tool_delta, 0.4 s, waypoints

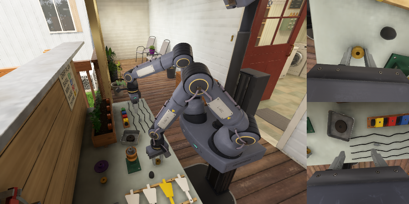R -135 500 788, 0 100 0, -30 0 95, 71. L 6 677 514, 0 100 0, -90 0 -44, 32. Base. Camera 690, -1 50 87, 100 3 0

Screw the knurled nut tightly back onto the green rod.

R501500500501500500500 L497505457500500500468 B501500500
